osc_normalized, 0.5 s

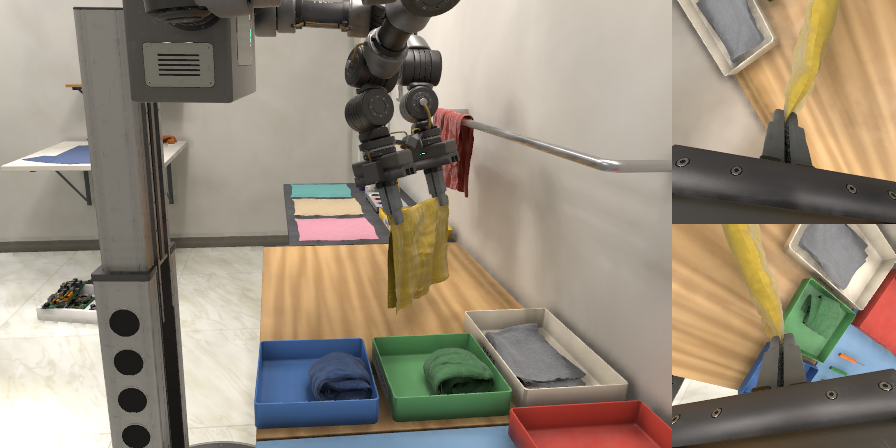R 426 -138 252, 25 -20 -95, 74 -59 32, 3. L 540 8 252, 24 -19 -95, -74 59 -31, 2. Base. Camera 289 -1168 537, 2 96 -28, 100 -2 1

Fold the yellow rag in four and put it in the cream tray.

[-0.031, 0.024, -0.237, 0.000, 0.000, 0.000, 1.00, -0.031, 0.022, -0.234, 0.001, -0.009, 0.001, 1.00, 0.000, 0.000, 0.000]
